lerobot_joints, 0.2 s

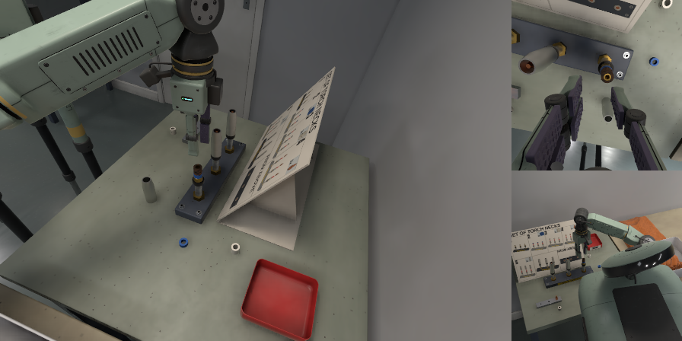R joints 41 108 -65 105 -65 108 -133, 638 115 190, -1 1 -100, 42 -91 -1, 32. Torso joints 619. Base. Camera 899 -192 526, -26 65 -71, 86 49 14
{"j1.pos": 41.1, "j2.pos": 107.8, "j3.pos": -65.2, "j4.pos": 104.7, "j5.pos": -64.7, "j6.pos": 107.5, "j7.pos": -133.4, "grip.pos": 26, "t1.pos": 618.6, "forward.pos": 0.0, "left.pos": 0.0, "turn_left.pos": 0.0}

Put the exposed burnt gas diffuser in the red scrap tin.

{"j1.pos": 42.9, "j2.pos": 108.0, "j3.pos": -68.0, "j4.pos": 105.5, "j5.pos": -65.7, "j6.pos": 104.9, "j7.pos": -135.7, "grip.pos": 26, "t1.pos": 617.9, "forward.pos": -0.1, "left.pos": 0.0, "turn_left.pos": 0.0}
